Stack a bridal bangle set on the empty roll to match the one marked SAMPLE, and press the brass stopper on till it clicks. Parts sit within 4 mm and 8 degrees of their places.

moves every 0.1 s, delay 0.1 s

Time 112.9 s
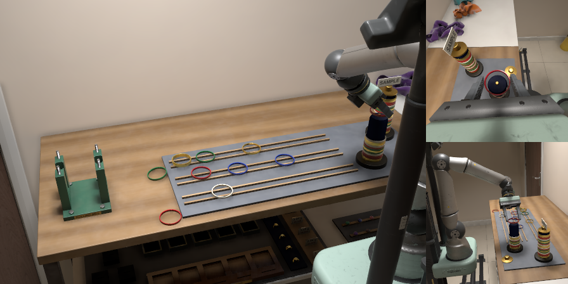C532 R618666551566571525536500407059e615589461

R500520501
R500523500
R500529500
R500532500
R500525500
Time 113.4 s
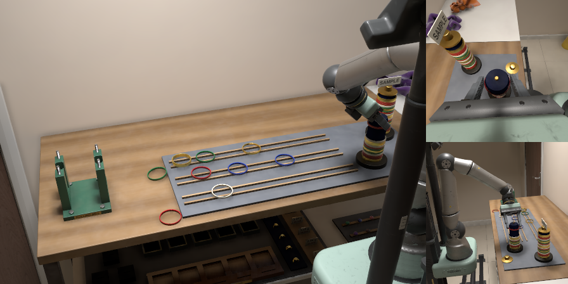C532 R618678551566571525536500407059e612589467

R499515500500500500513
R500507500
hold
R500500500
hold
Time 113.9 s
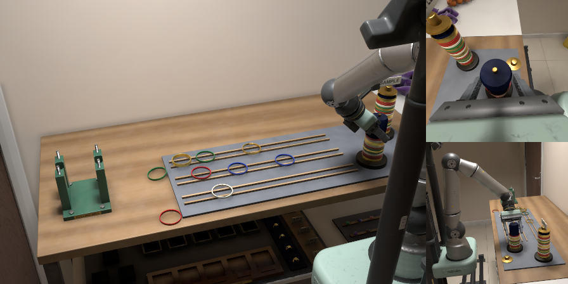C532 R618686552566571525536500407072e610589472

hold
hold
R489499495
R476498491
R463497489500499500500
R454499490500498500500
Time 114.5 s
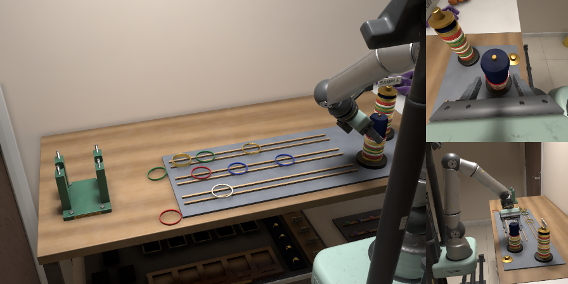C532 R610685549566571526536500407072e610589472

R449501495500497500500
R449504501500495500500
R449506505500494500500
R448506505500494500500
R448506505500495500500
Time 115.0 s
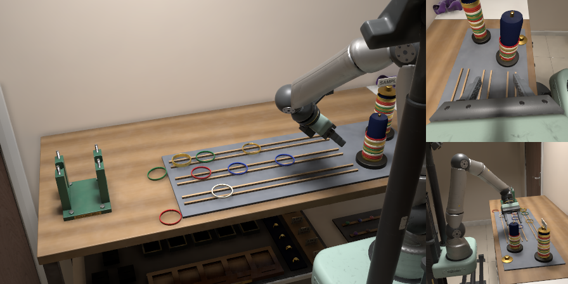C532 R582687548564570531544500410072e601591481

R449506505500495500500
R449506506500494501500
R448506506500494501500
R448505505500494500500
R449506506500494500500
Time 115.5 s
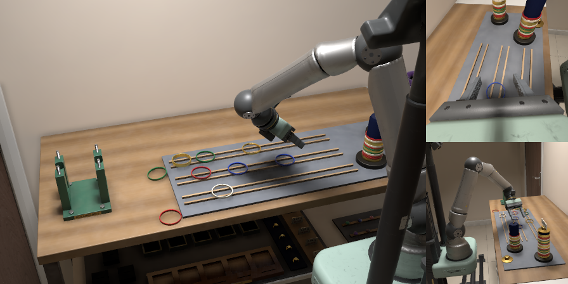C532 R553690551560571538553500415072e587598494

R449506505500494500500
R448506505500494500500
R448506506500494500500
R449506506500494501500
R449506505500494501500
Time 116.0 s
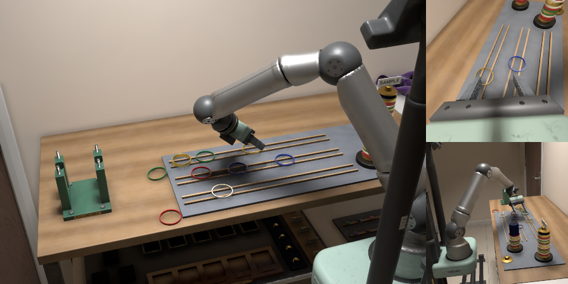C532 R524693554556571544562499422072e569609502

R449505505501494500500
R449506506501494500500
R451506506500494500500
R462504504500495500500
R474503503501496500500
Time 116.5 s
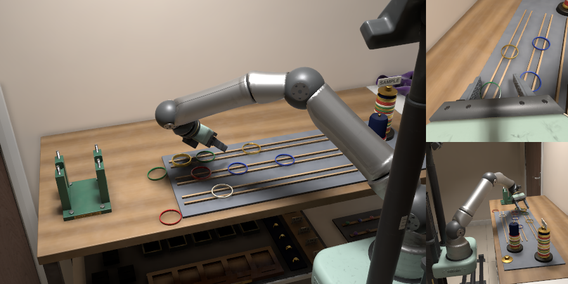C532 R496696557551571549570499429072e551625505

R487501502
hold
R500499501
hold
R500502500
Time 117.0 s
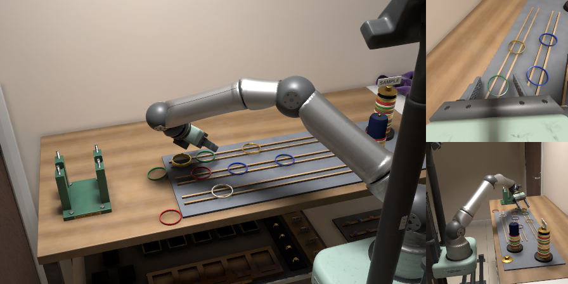C532 R491697558549570551572500430072e546631505

R500512500
R500522501
R500523501
R501517500
R500509500
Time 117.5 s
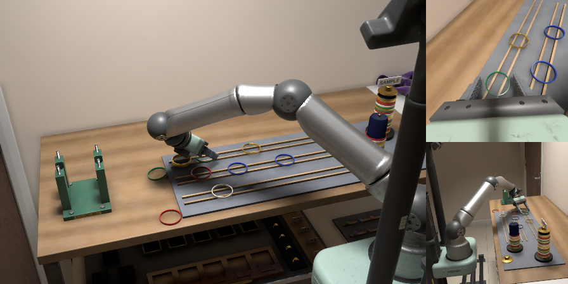C532 R491705558550570551572500430072e545633506

R500503500
hold
R500500500500500500482
hold
hold
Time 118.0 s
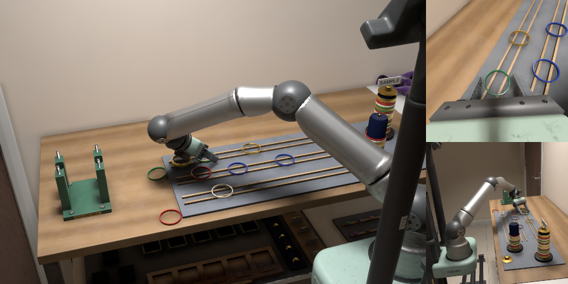C532 R491706558549570551572500430060e544634506

hold
hold
R500500500499500500494
hold
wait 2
R502488500
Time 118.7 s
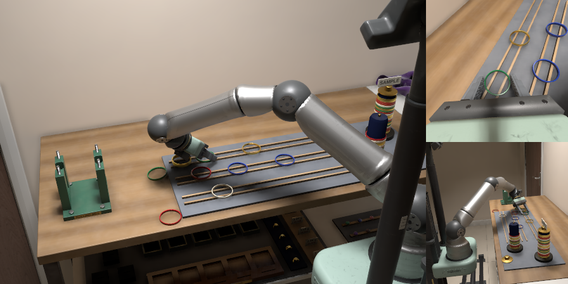C532 R491706558549571550572499430059e545634506

R506476500
R519470499500502501500
R533471498500504500500e528468500
R543475497500505500500e533466500
R547481498500506500500
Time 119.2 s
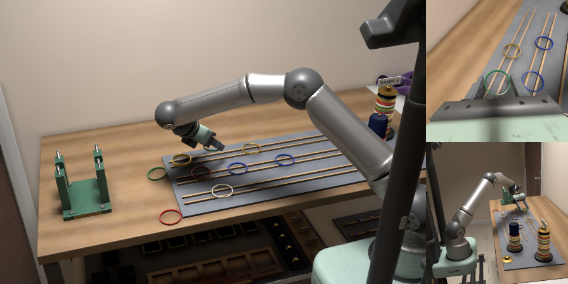C532 R500695557550571549570500429059e553624506

R549484497500506500500
R550484497500506499500
R550484498500505499500
R550484498499505500500
R550484497499506500500
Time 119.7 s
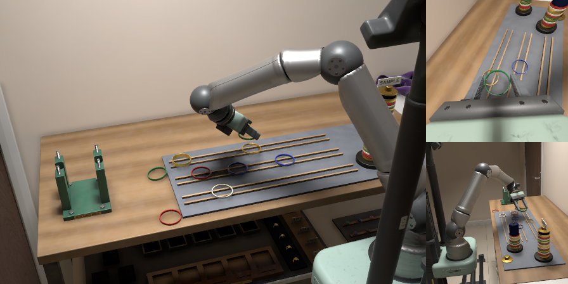C532 R527685556555571545563500422059e572607501

R550484497500506500500
R549484498500506500500
R550484497500506499500
R549484497500505499500
R549483497500505500500
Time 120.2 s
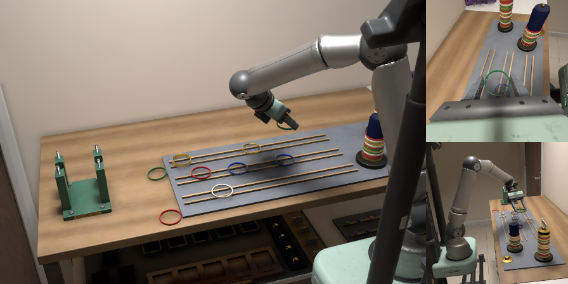C532 R555676555559571538554500416059e590595491

R549484498499506500500
R549485498500506500500
R549484497500505499500
R550485497500505499500
R550489498500505500500
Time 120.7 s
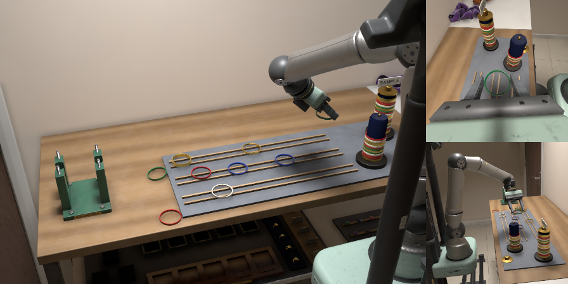C532 R582667553563571532545500411059e605590476

R551493497500505500500
R550498497500504500500
R548503498500503500500
R538504498500502499500
R526503498500502499500
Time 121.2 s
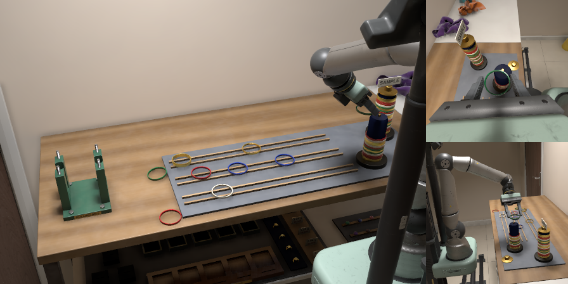C532 R610665552565571527538500407059e613589463

R513502500
R504501500
hold
hold
R500507500
